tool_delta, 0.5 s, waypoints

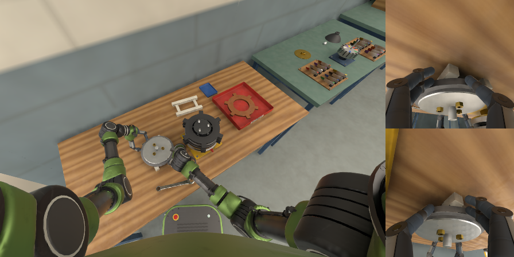R -115 881 341, -36 92 14, -25 5 -97, 58, tips 0 -38 145, 12 37 147, -12 37 146. L -309 884 424, 35 92 -16, 53 -6 85, 57, tips 0 38 145, 12 -36 147, -12 -37 147. Base. Camera 1718, 0 85 52, 100 0 0

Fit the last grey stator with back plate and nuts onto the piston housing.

R482498487500499500499t500500499i500500500m500499500 L486502493500499500501t500501500i500500500m500500500 B500500500
